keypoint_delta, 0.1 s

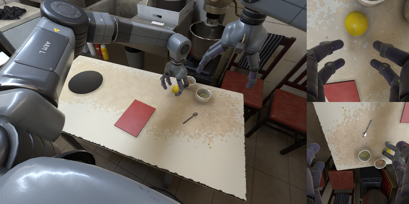R 258 347 412, 0 100 0, -89 0 46, 151, tips 22 -87 176, 22 87 176, -22 87 176, -22 -87 176. L 114 608 585, 0 100 0, 75 0 -66, 58, tips 22 39 176, 22 -38 176, -22 -38 176, -22 38 176. Camera 675, 0 78 62, 100 0 0

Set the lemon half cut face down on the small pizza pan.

R500500501500500500500501500 L511493515497499489502499507t500500500i500499500m500500500r500500500
